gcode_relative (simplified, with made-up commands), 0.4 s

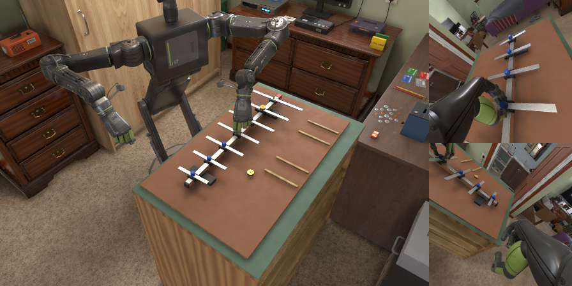R 350 -420 1014, 0 0 -100, 97 26 0, 15, tips 18 26 107, 17 68 107, 6 43 74, -10 40 66, -21 39 60. L 490 24 945, 0 0 -100, -74 67 0, 14, tips 15 -31 124, 25 -60 127, 7 -60 126, -10 -41 58, -22 -40 52. Base. Camera 1346 -651 1926, -60 39 -70, 56 83 -3

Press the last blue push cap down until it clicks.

T1 G91 G1 X0.0 Y0.0 Z0.0 A0.0 B0.0 C0.0 S15.2
T2 G91 G1 X-0.2 Y0.2 Z17.4 A0.0 B0.0 C0.0 S28.7
T2 M100 (thumb) -0.1 5.4 0.1
T2 M100 (index) -0.9 -7.1 -1.0
T2 M100 (middle) 0.0 -7.0 -0.1
T2 M100 (ring) -0.4 0.1 5.0
T2 M100 (little) 0.7 0.9 5.3
